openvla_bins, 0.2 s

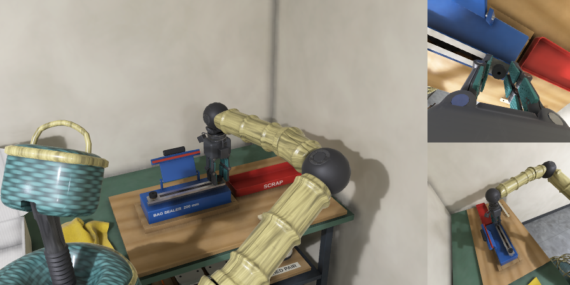R 15 116 1546, 3 88 47, 86 -26 44, 36. Camera 1777, -3 -88 -47

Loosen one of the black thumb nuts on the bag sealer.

128 128 128 130 199 165 82
